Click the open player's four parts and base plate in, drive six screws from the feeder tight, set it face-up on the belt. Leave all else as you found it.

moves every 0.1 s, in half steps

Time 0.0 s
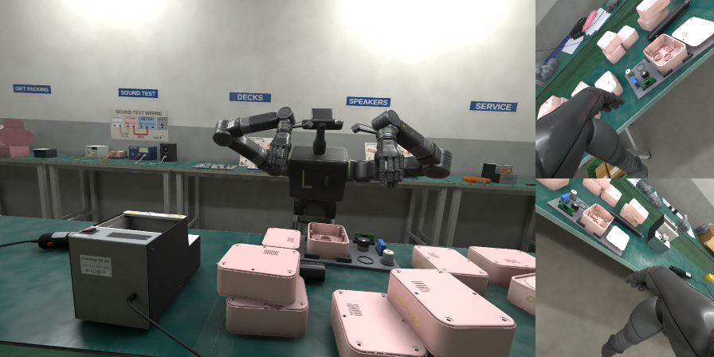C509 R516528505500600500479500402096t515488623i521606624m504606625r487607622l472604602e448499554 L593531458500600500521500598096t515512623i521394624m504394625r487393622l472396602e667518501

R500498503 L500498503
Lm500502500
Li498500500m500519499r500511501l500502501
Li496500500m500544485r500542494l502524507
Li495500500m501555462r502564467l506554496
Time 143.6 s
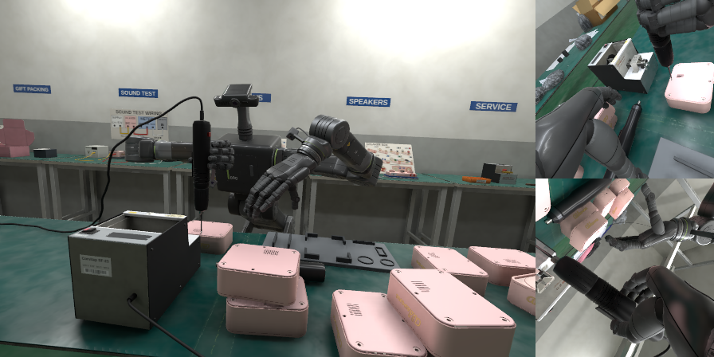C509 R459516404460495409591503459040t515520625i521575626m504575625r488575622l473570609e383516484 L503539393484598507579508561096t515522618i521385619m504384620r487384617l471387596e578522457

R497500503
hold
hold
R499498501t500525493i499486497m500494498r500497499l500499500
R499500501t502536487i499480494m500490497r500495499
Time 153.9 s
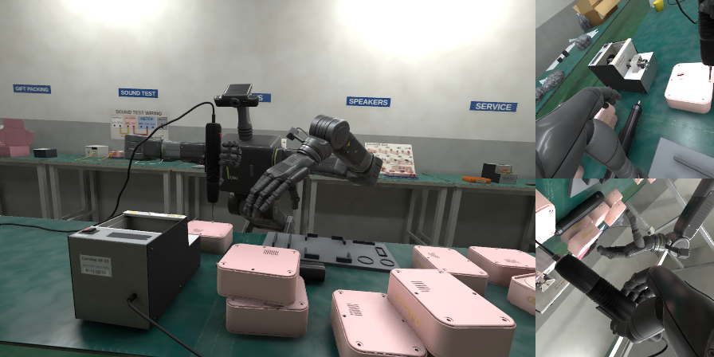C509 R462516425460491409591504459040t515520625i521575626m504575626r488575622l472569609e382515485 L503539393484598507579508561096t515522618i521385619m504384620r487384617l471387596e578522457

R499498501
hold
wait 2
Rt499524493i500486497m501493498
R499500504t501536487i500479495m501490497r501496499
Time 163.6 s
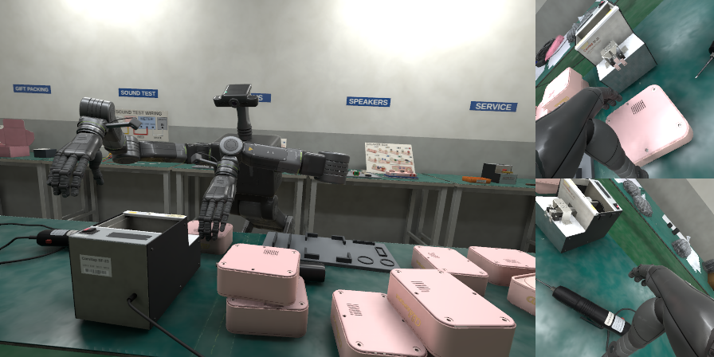C509 R388535408500600497517497402096t515477617i521616618m504617619r487617616l472612597e361519501 L465561413500600500515500599096t515516620i521388620m504388621r487387619l472390598e548520443

R515466535497500476500t500504501i500494502m500496500r500499500 L501528501t500494502i500503502m500501501r500505502l500504503
R515466535497500476500t500496497i500498501m500498501 L501518501t500504499i500498500r500503501l500502502e500504500
R515466535497498476500t500499500 L500510503t500498502i500503502m500505503r500508502l501506504
R515466535497498476500t500506502i500499500m500501500 Lt500494503i500508504m500511503r500511502l501509505
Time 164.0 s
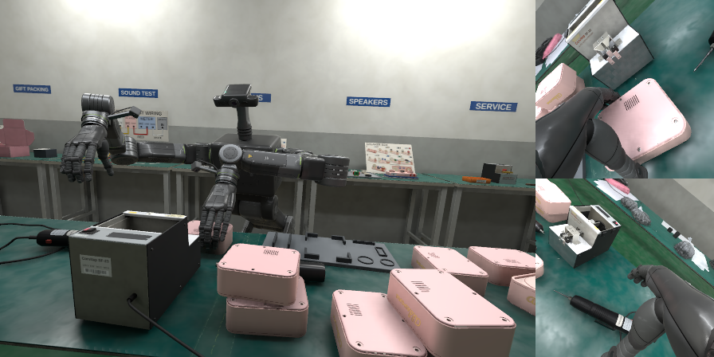C509 R391528414516598494517492402096t515476617i521614619m504615620r488616616l472613596e357520506 L465565413500600500514500599096t515515621i521389621m504390623r488392620l472394601e548522443

R516468533497500476500t500521507i500492503m500496501 Lt500490503i500511504m500511503l501510505
R520470529497500476500t500500499i500501500m499500500 L501498501t501500500i500499500m500510501r500501500
R523472526497500476500t500504501i500499501m500498501 Lt500493502i500505502m500502501r500501500l500499500
R525474523497500476500t500489496i500505498m500502500 Lt500479504i500510503m500505500r500503501
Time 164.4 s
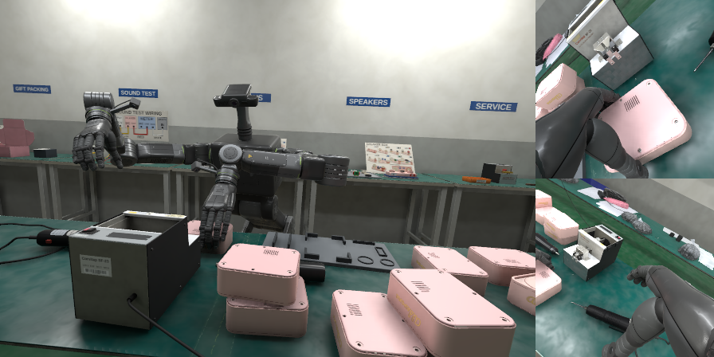C509 R395523419531595492515487402096t515486621i521612620m504614620r488616616l472613596e354522510 L465565413500600499514501599096t515514622i521390622m504398625r487398621l473403606e548522443

R528474520496500475500 Lt500463505i500520505m500508501r500505501
R532478515496498475500e494510510 L501496501t500461503i500522505m500511500r500506501
R532480512497498476500i500501500 L500490500t500463503
R536482511497500476500 L500482500i500519505m500512501r501507501
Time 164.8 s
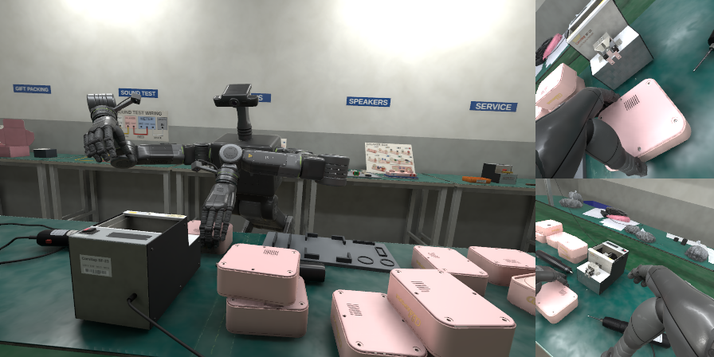C509 R402518423549587490513481403096t515479618i521615619m504615620r488616616l472613596e352524512 L465565413500600500515500599096t515509624i521393623m504397625r487398621l472400605e548521443

R539484508497500476500 L501472501501500501500
R543484503496500478500 L504452501501502511500t499465503
R547486499496500478500 L507432501500504521500
R548488497496500478500 L513424501499506531500
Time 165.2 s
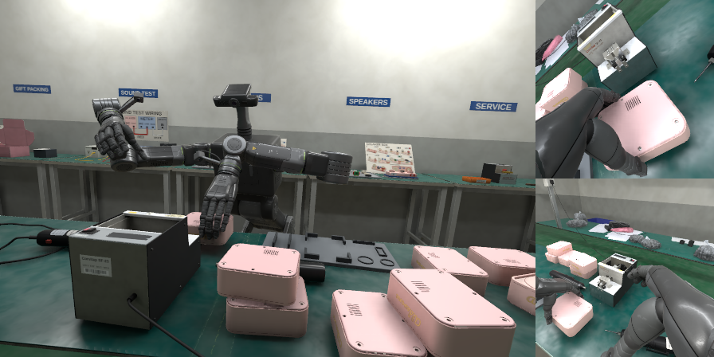C509 R411515423562578488509477403096t515479618i521615619m504615620r488616616l472613596e353528512 L465557413493600500516501599096t515509624i522392623m503397626r487397621l472400605e551519444

R549490496496498475500 L515424498498506538500
R551492494496498475500 L521438497498506541500
R552492493497500476500 L524450497498508541500e573514533
R549490493497500476500 L527460497500508540500
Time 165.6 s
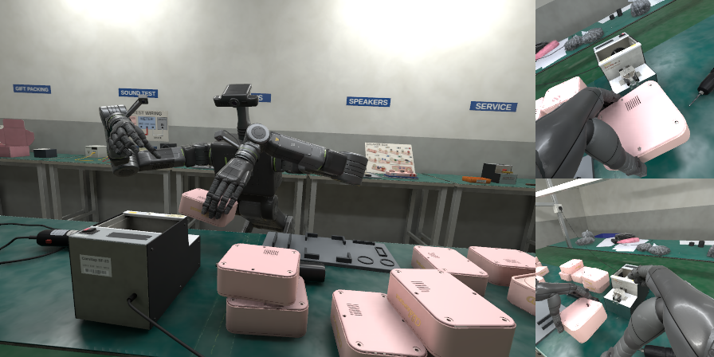C509 R420513422573567487507474404096t515479618i521615619m504615620r488616616l472613596e355533510 L467545412470595500519506598096t515509624i522392623m503397626r487397621l472400605e565521449

R548492494496500475500 L528462496501508541500
R549492496496500475500 L528468496500506540500
R551492494497500476500 L529470494498506541500t500465503i498521505m502512500
R549492493496500478500e516518485 L528470496498508541500
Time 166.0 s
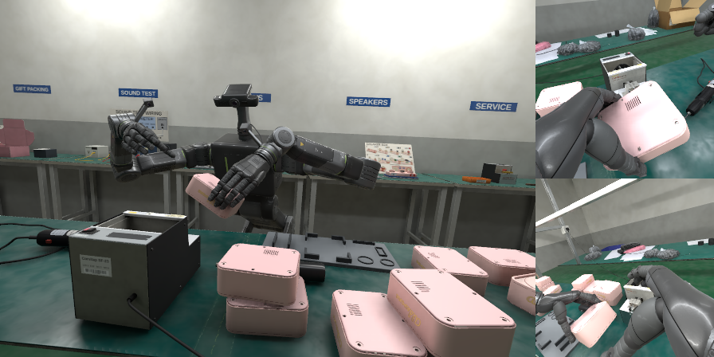C509 R432511420584552485501470404096t515479618i521615619m504615620r488616616l472613596e358538507 L472537411442581502522513597096t514509624i522392623m503397626r487397621l472400605e578526457

R551492494496500478500 L527470494500508543500
R549492496496500475500 L525470496500508540500
R549492496496500475500 L525472496500508540500
R548492494496500475500 L524472494500508540500
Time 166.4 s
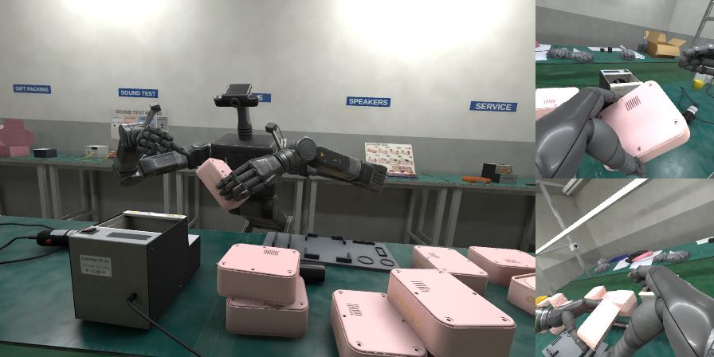C509 R442509418592536484496468405096t515479618i521615619m504615620r488616616l472613596e361542504 L477531410422562506523520595096t514509624i521392623m504397625r487397621l472400605e587529466

R549492493497500476500 L524470494500506543500
R549492493497500476500 L524470494500506543500
R549494493496500478500 L525470496498508541500
R549492496494500476500 L522472496500508540500
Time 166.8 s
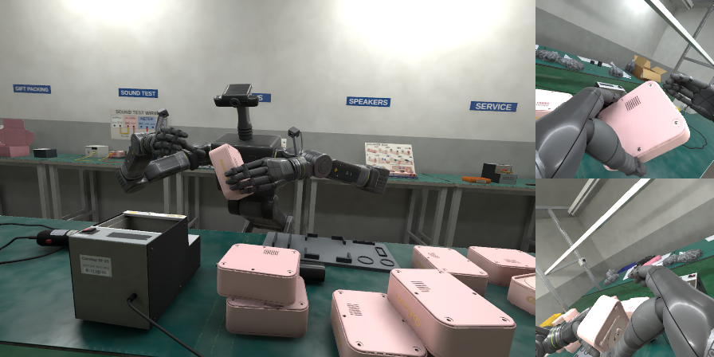C509 R453507416596520483491467406096t515479618i521615619m504615620r488616616l472613596e367548500 L482525408408537510521527594096t514509624i521392623m504397625r487397621l472400605e592532472

R548492497497500476500 L521472495500506540500
R544492496496500478500 L518472495500508540500
R538494496498500482500 L517472496498508538500
R528494498498500485500 L514476499499506531500
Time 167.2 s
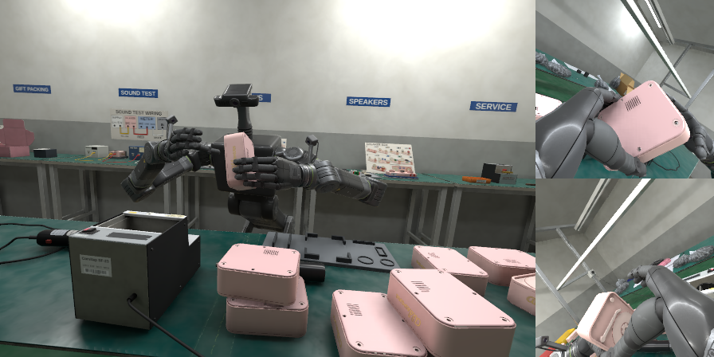C509 R461506415598506483486466407096t515479618i521615619m504615620r488616616l472613596e376555496 L485520407402514514518532593096t514509624i521392623m504397625r487397621l472400605e591545474

R521494500497500489500 L513480501500504524500t502466503i498520504r501509502
L506486502499502513500
R503498503500500497500 L501494501
hold
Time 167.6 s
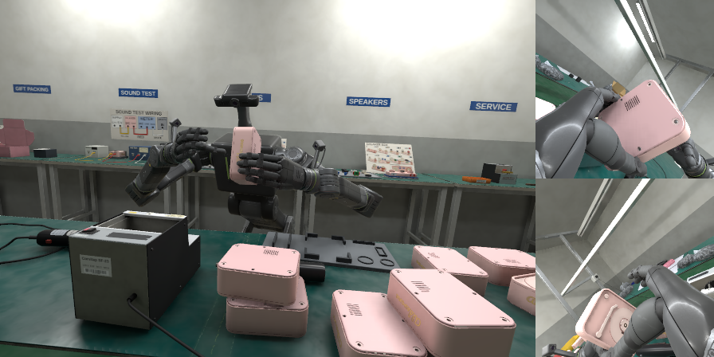C509 R465505414599500483484466407096t515479618i521615619m504615620r488616616l472613596e379558495 L488516406401500516515534593096t515509624i521394623m504398625r487398622l472400605e588552474

hold
hold
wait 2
R497498503 L496496504
hold
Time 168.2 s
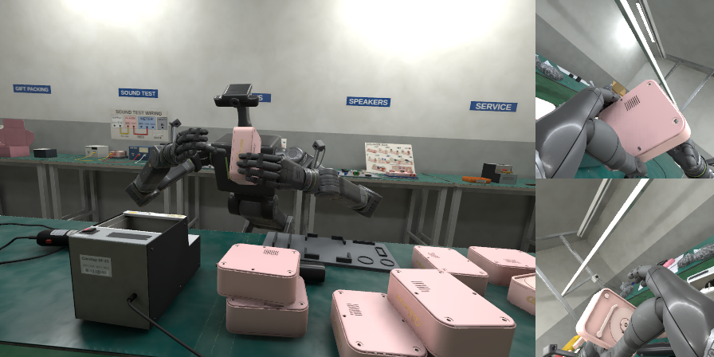C509 R465505414599499483484466407096t515479618i521615619m504615620r488616616l472613596e379558495 L487516406401500516516534593096t515509624i520394623m504398625r487398622l472400605e588553474

hold
hold
R524498500500500497500i500499500r500499501l500499501 Lt500466503i499517504r501508501
R549500496500502494500t500503502i500497502m500497502r500498502l500497502
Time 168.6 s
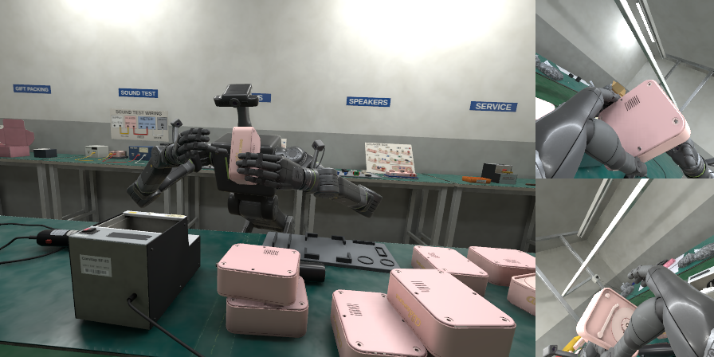C509 R468505414599498483484466407096t515479618i521614619m504615620r488615617l472612597e381558494 L487516406401500517516534593096t515509624i520394623m504398625r487398622l472400605e588552474

R565500493t500504501i500497501m500499500r500497502
R562498493500502497500t500514505i500493503m500496501
R559496494t500502500i500499500m500499500
R553496494t500509503i500495502m500497501r500495503l500496503
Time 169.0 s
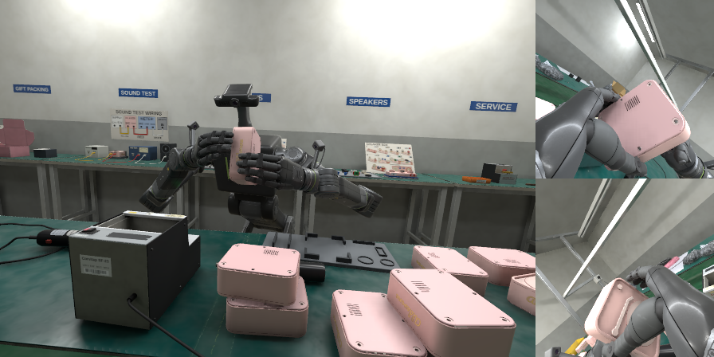C509 R481505412598497482482467407096t515487621i521610621m504612621r488613618l472610598e394563490 L487516406401500517516534593096t515509624i521394623m504397625r487398622l472400605e588552474

R538494496t500494499i500502500m500500501r500498501l500497502e535500485
R518496500t500501502i500496503m500495504r500493503l500494504e515498492
R504498501t500504503i500501501m500490504r500490502l500492505e505498497
Rt500510503i500502499m500488503r500489502l500492505e503498500 L497496503
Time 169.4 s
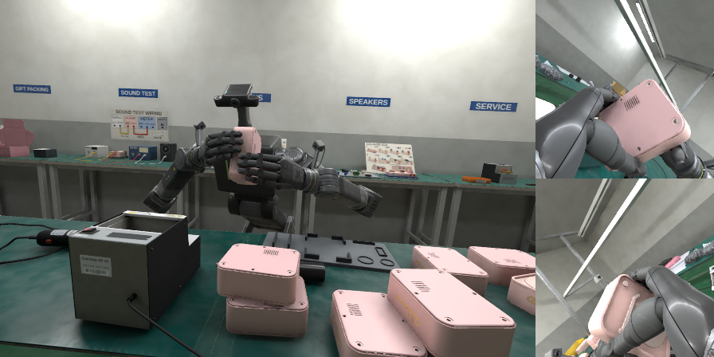C509 R484505411598496482482466408096t515486622i521613621m504605625r488603622l472603603e399563488 L487516406401500516515534593096t515509624i520394623m504397625r487398622l472400605e588552474

Rt500498499m500488500r500494500l500496502
R502498504t500507502i500489504m499500500r500499500l501500500
Rt500522505i499483506m500498501r500498500l500499501
Rt501538505i499479506m500496501r500496501l500498501
